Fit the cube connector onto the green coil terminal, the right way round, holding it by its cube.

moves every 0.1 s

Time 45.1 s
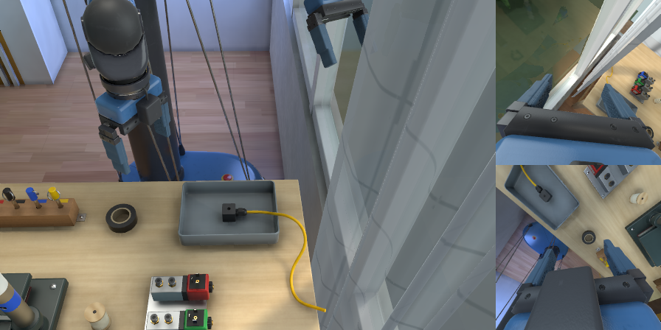C547 R460633376500600500448500415094e437597449 L553616421535567434416491447094e498598528

R500500500500500500464
R502502501500499499500
R506506501500498499500
R513512503500495497500
R521519504500492495500
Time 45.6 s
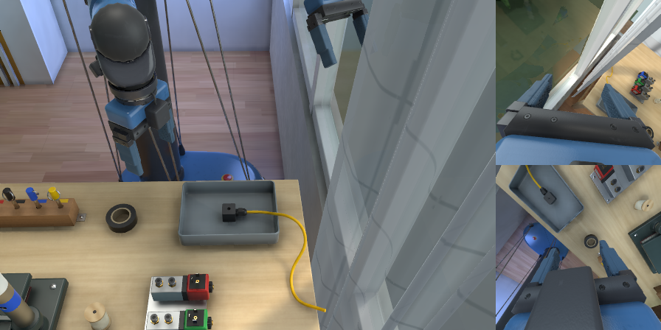C547 R464638377503600500453502412071e436597450 L553616421535567434416491447094e498598528

R526524505499488493500
R528526505499486492500
R529527505499485492500
R529528505498484491500
R528529505497483492500
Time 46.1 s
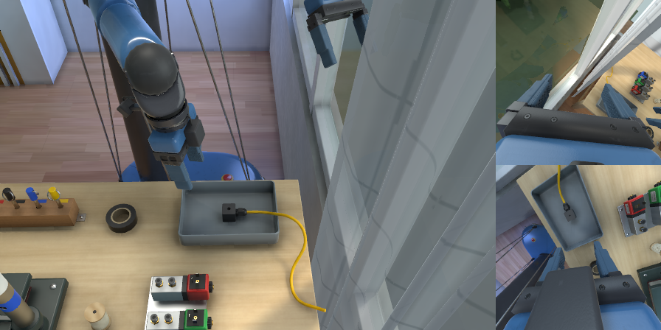C547 R480653380517598501480505402058e435597451 L553616421535567434416491447094e498598528

R527531504496483493500
R525532503496485494500
R522532503497488495500
R516525502498492496500
R508516501499496498500
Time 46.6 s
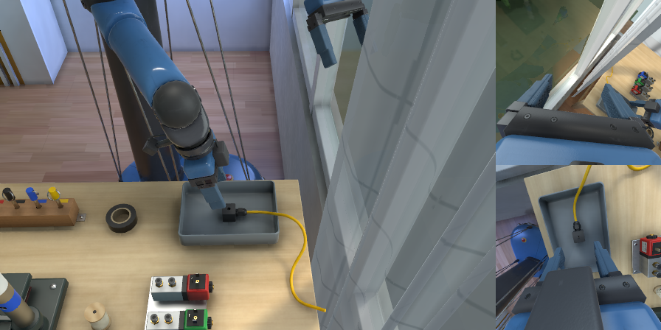C547 R491668381525597501502501400058e435598448 L553616421535567434416491447094e498598528

R503508500
R501503500
R501501500
hold
hold
R500500500
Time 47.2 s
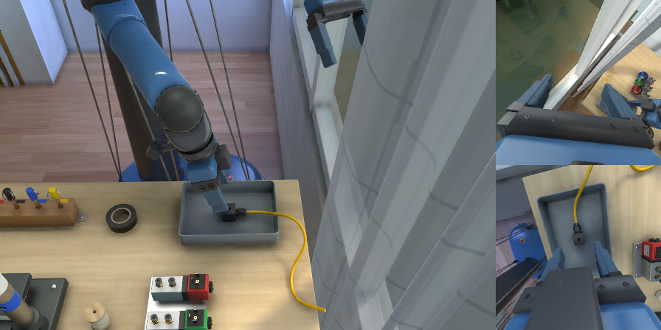C547 R492671381526597501503500400058e436598447 L553616421535567434416491447094e498598528

R500503500
R502508500
R504516500
R506522500
R507524500
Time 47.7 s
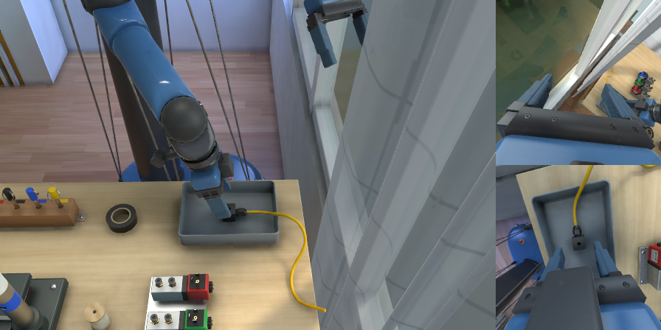C547 R494678381526597501503500400058e437598445 L553616421535567434416491447094e498598528

R506523499
R504517500
R503509500
R501504500
R500502500
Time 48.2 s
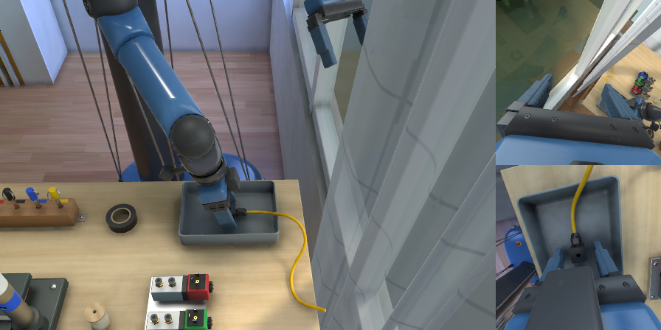C547 R496686381526597501503500400058e439598441 L553616421535567434416491447094e498598528

hold
hold
hold
R500500501500501500460
R500500501500501500460
R500500500500500500460
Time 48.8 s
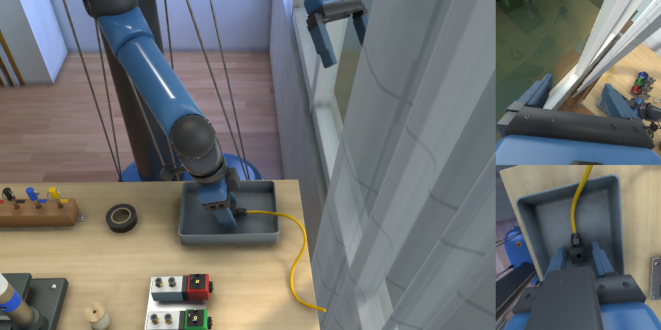C547 R496686381526597501502500400042e439598441 L553616421535567434416491447094e498598528

R500499500500500500460
R500499500500500500465
hold
hold
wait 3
R500496500
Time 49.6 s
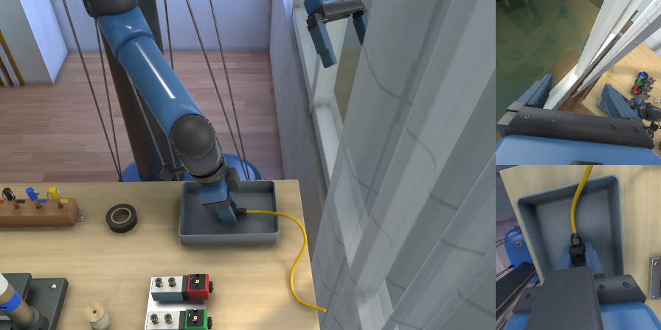C547 R496686381526597501502500400027e439598441 L553616421535567434416491447094e498598528

R499490500
R499481500
R500472499
R500463496
R498458491
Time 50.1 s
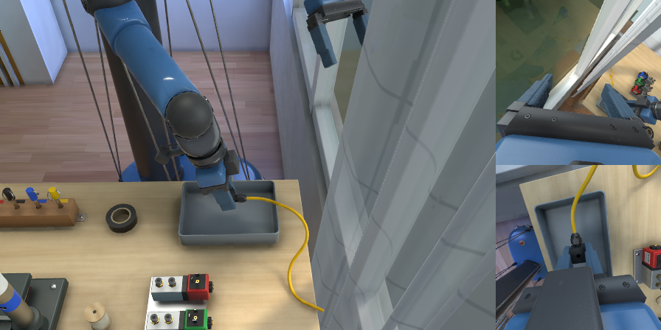C547 R495671380526597500502500400027e437598445 L553616421535567434416491447094e498598528

R495461478
R494468466
R492481457
R491493452
R491499450
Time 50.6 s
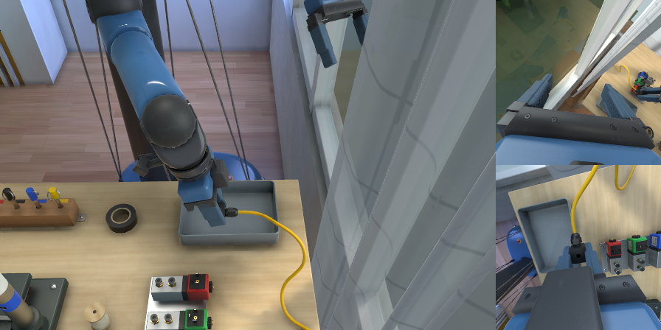C547 R491659358526597501502501400027e443597433 L553616421535567434416491447094e498598528

R490501450
R490501450
R490501451
R490503452
R491507455
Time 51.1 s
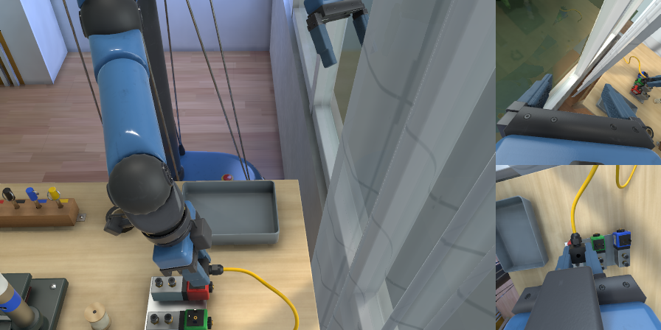C547 R486661331526597501503501400027e449591408 L553616421535567434416491447094e498598528

R493511464
R495514475
R497513486
R498508495
R499504500
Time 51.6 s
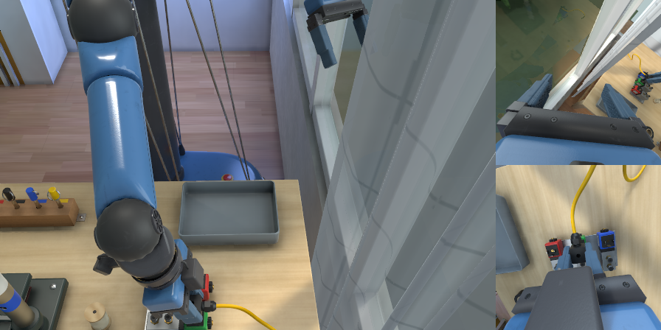C547 R484667321526597501502501400027e451583393 L553616421535567434416491447094e498598528

R500501500
hold
R500500500
hold
hold
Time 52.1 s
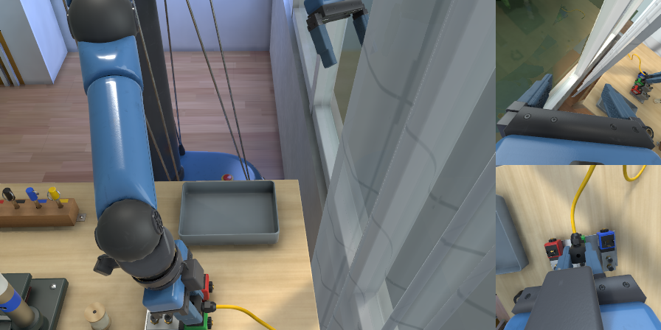C547 R484668321526597501502500400027e451583393 L553616421535567434416491447094e498598528

hold
R501503501
R501507501
R500507500
R500506500
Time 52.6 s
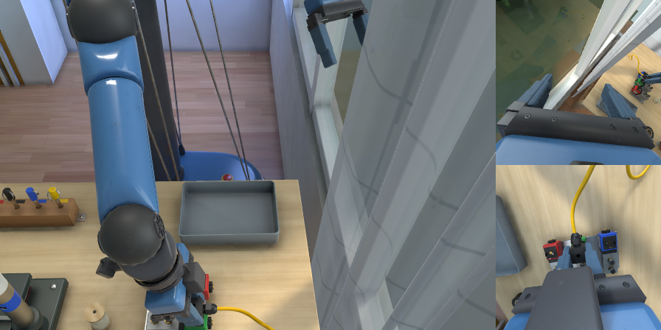C547 R484671321526597501502500400027e451582392 L553616421535567434416491447094e498598528

R500506500
R500505500
R500504500
R500505500
hold
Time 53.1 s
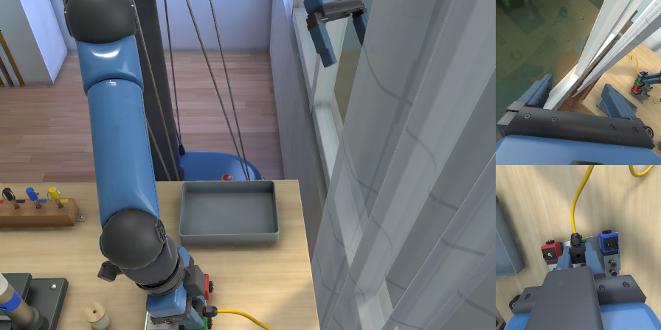C547 R484673321526597501502500400027e452580390 L553616421535567434416491447094e498598528

hold
hold
R500507500
R500509500
R500510500
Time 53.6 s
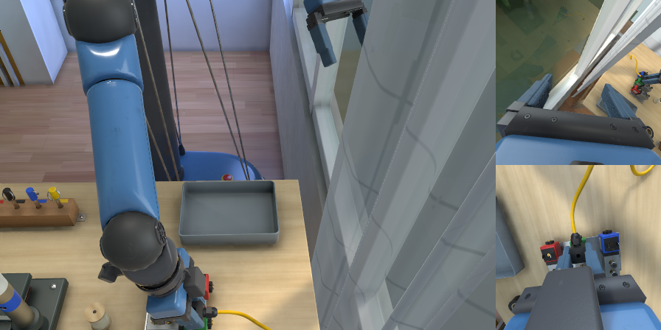C547 R484673321526597501502500400027e452579388 L553616421535566434416491447094e498597528

R500512500
R500514500
R500515500
hold
R500513500500500500500
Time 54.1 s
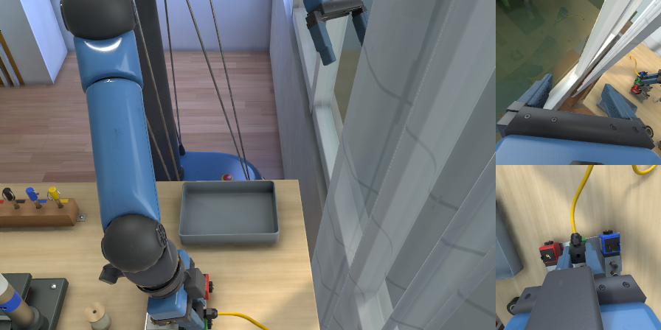C547 R484675321526597501503500400027e453576385 L553616422535566434416491447094e498597528

hold
hold
R500509500
R500506500
R500502500
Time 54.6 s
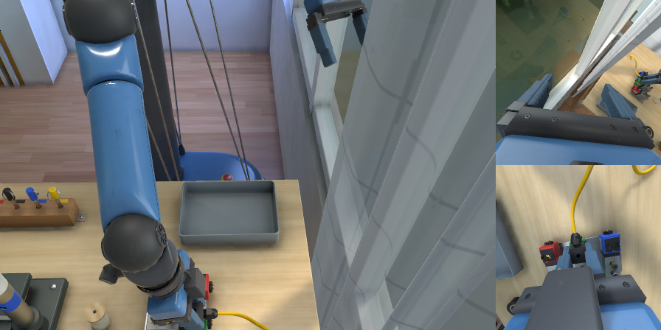C547 R484675321526597501503500400027e452579388 L553616421535567434416491447094e498598528

R500498500
R500497500
hold
hold
R500497500500500500522
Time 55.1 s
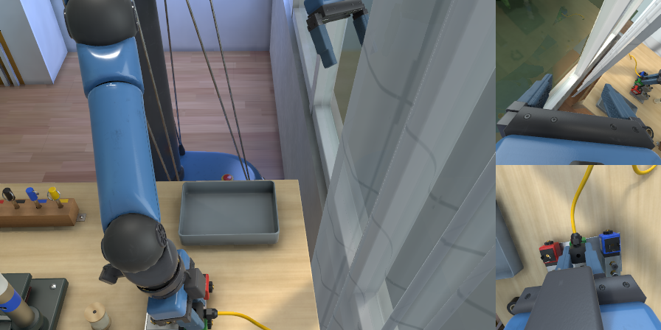C547 R484675321526597501503500400027e452580389 L553616420535567434416491447094e498598528

hold
hold
hold
hold
hold
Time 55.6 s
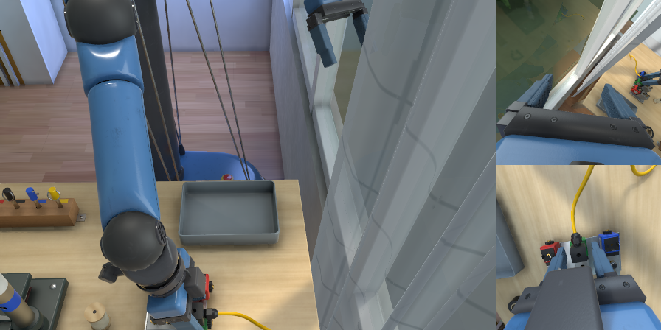C547 R484674321526597501503500400049e452580389 L553616421535567434416491447094e498598528

hold
hold
hold
hold
R499494500
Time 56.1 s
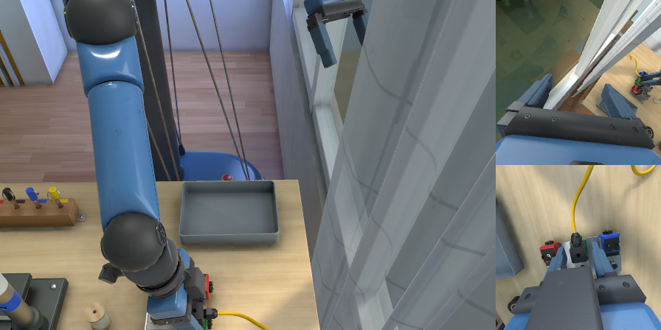C547 R484674321526597501503500400049e452580389 L553616421535567434416491447094e498598528

R497487500
R494477500
R492467500
R491463501
R491464501
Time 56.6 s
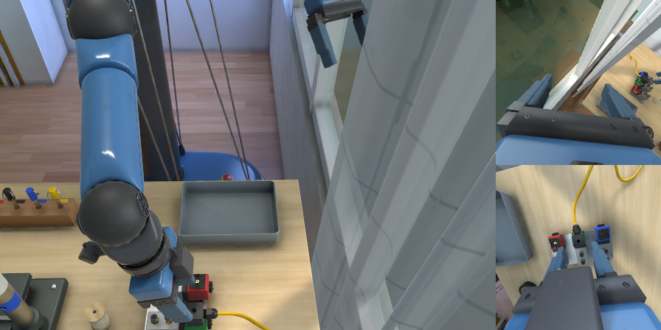C547 R480658321526597500503500400049e449585397 L553616421535567434416491447094e498598528

R493473500
R495484500
R498494500
hold
hold
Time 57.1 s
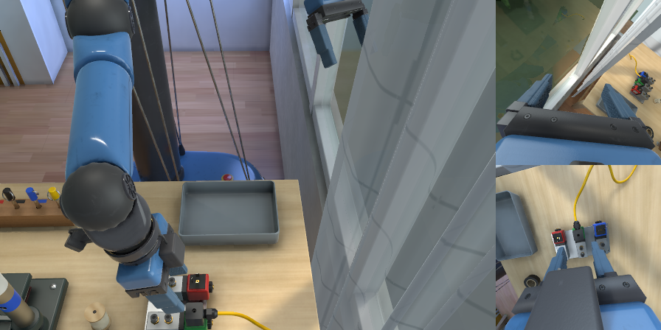C547 R479652321526597501503500400049e448586398 L553616421535567434416491447094e498598528

R500499500
hold
hold
hold
hold
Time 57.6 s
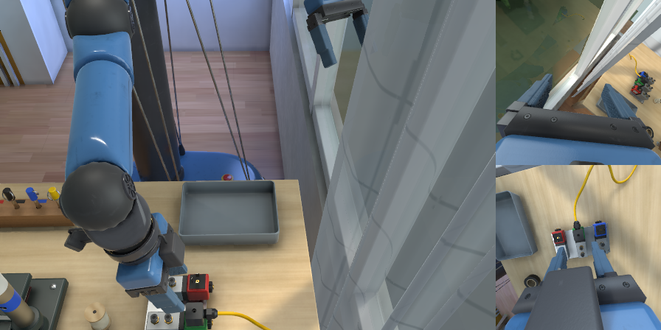C547 R479651321526597501503500400049e448586398 L553616421535567434416491447094e498598528

hold
hold
hold
hold
hold
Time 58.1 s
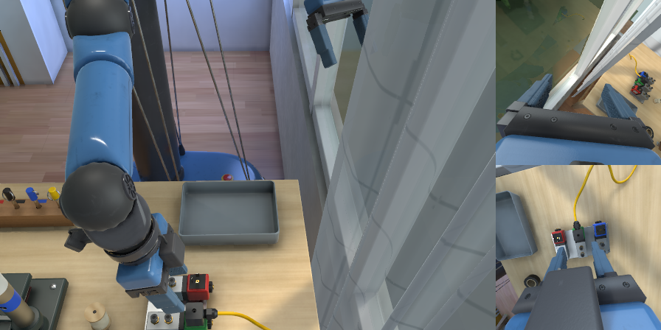C547 R479651321526597501503500400049e448586398 L553616421535567434416491447094e498598528

done
